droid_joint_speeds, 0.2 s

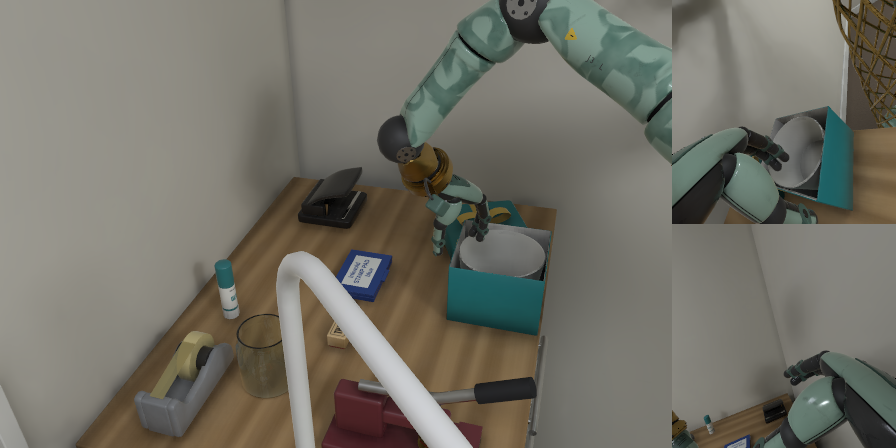R joints 145 75 53 120 -46 -27 40, 388 -111 1246, -3 89 -46, 99 10 14, 81, tips 13 -10 103, 18 89 104, 3 90 105. L joints 119 11 -26 88 -119 64 25, 385 240 965, 5 2 -100, -9 100 2, 56, tips 13 -6 105, 18 -75 106, 3 -73 106. Torso joints 776. Camera -242 699 1484, 77 -34 -53, -43 -90 -5

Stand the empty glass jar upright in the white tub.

[-0.01, -0.01, 0.00, -0.01, 0.01, 0.00, -0.02, 0.00, 0.000, 0.000, 0.000, 0.000, 0.000, 0.000, 0.000, 0.000, 0.000, 0.12, 0.41, -0.26, 0.09, 0.27, -0.16, -0.11, 0.00, 0.000, 0.024, -0.003, 0.000, -0.019, -0.003, 0.000, -0.028, 0.000, 0.000]
